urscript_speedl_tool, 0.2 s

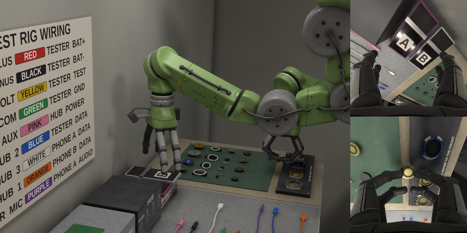R 342 564 1425, -1 100 0, 96 1 -27, 18, tips 18 -17 131, 18 17 132, -18 10 128, -18 -10 128. L -27 480 1218, 0 100 1, -37 -1 93, 126, tips 18 74 147, 18 -74 147, -18 -74 147, -18 74 147. Base. Camera 1412, 1 29 96, 100 -2 0

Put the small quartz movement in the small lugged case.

speedl(in_tool([0.108, 0.142, 0.020, -0.01, -0.01, -0.31]), a=5) # right
rq_move(248) # right
set_thumb([0.000, 0.000, 0.000]) # right
set_index([0.000, 0.000, 0.000]) # right
set_middle([0.000, 0.000, 0.000]) # right
set_ring([0.000, 0.000, 0.000]) # right
speedl(in_tool([0.000, 0.000, 0.000, 0.00, 0.00, 0.00]), a=5) # left
rq_move(0) # left
set_thumb([0.000, 0.000, 0.000]) # left
set_index([0.000, 0.000, 0.000]) # left
set_middle([0.000, 0.000, 0.000]) # left
set_ring([0.000, 0.000, 0.000]) # left
set_base([0.000, 0.000, 0.00])
